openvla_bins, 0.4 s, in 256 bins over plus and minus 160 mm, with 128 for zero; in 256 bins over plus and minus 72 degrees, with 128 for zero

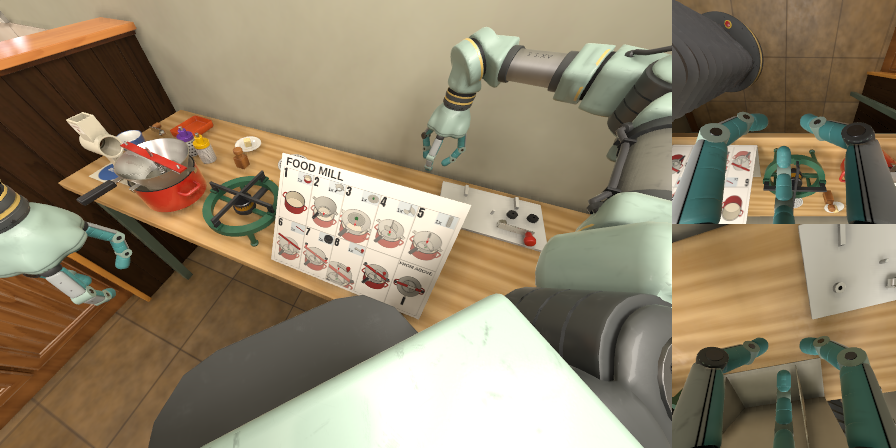R 266 -173 645, -1 61 79, 41 72 -56, 42, tips 0 -29 147, 25 14 147, -25 14 147. L -372 86 379, -1 61 79, -99 10 -8, 43, tips 0 30 146, 25 -15 146, -26 -15 147. Base. Head -24 52. Camera 604, 0 -61 -79

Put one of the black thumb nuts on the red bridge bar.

128 127 130 128 128 128 77 128 128 128 128 128 128 128 128 128 128 127 129 128 128 128 77 128 128 128 128 128 128 128 128 128 68 63 124 128 128
